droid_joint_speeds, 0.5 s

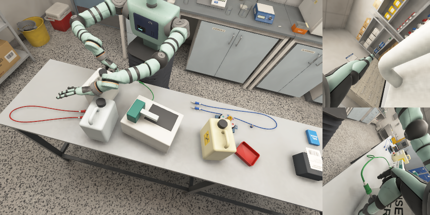R joints 78 42 -57 98 112 -73 -19, 498 3 81, 23 5 -97, -19 98 0, 61, tips 13 -10 103, 13 89 104, 5 36 63. L joints 92 27 -60 37 116 -40 -19, 760 17 155, 31 -33 -89, -65 61 -45, 25, tips 47 -87 63, 23 -121 81, 4 -129 86. Torso joints 237. Base. Camera 992 527 853, -50 -18 -85, -48 87 11

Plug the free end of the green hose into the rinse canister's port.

[0.00, -0.02, 0.00, -0.05, 0.02, -0.01, -0.04, 0.25, 0.000, 0.000, 0.000, 0.000, 0.000, 0.000, 0.000, 0.000, 0.000, 0.01, -0.08, 0.06, -0.16, 0.06, -0.05, -0.12, 0.69, -0.002, 0.001, 0.000, 0.000, 0.000, 0.000, 0.000, 0.000, 0.000, 0.000, 0.006, 0.000, 0.000]
